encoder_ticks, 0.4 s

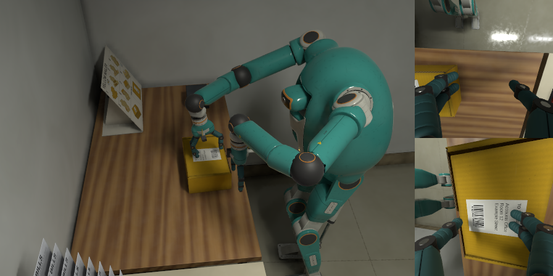R joints 75 14 -49 62 68 -106 51, 477 2 112, -22 0 -98, 97 7 -22, 83, tips 0 -47 145, 12 54 146, -12 52 146. L joints 73 71 -65 119 87 -86 -25, 388 230 166, 0 0 -100, -1 100 0, 90, tips 0 54 146, 12 -53 146, -12 -53 147. Torso joints 483. Base. Camera 548 1348 1238, -4 -78 -62, -100 7 -3
2902,2208,1496,2748,2825,846,2623,83,0,-47,145,12,54,146,-12,52,146,2877,2851,1312,3407,3041,1069,1766,90,0,54,146,12,-53,146,-12,-53,147,483,0,0,2048

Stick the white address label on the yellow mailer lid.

2889,2228,1476,2798,2783,893,2641,84,0,-47,145,12,51,147,-12,55,147,2879,2851,1313,3406,3041,1069,1766,90,0,54,146,12,-53,147,-12,-53,147,483,0,0,2048
